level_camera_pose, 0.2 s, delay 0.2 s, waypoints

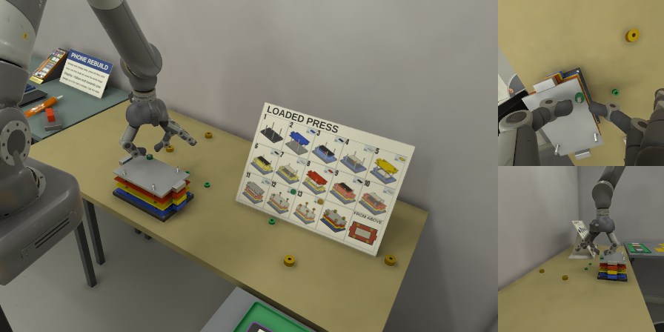R -244 682 992, 1 100 1, 83 -1 56, 25, tips 0 -25 158, 30 124 157, 0 23 161, -30 124 157. Base. Camera 794, 4 58 81, 100 -7 0
R439670498501600501583499556025t500500500i500500500m500500500r500500500 B500500500

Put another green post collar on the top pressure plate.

R440664498502600501583498556028t500498500m500502499
